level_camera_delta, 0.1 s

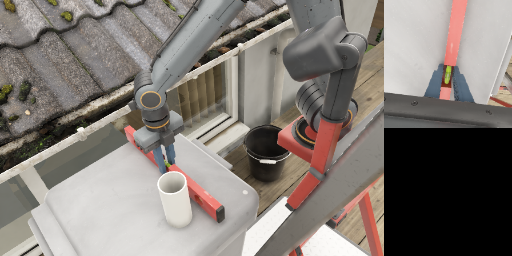R -138 685 615, 0 100 0, 76 0 65, 22. Camera 1600, -6 66 75, 100 10 0

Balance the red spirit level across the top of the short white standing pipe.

R500473500500500500488
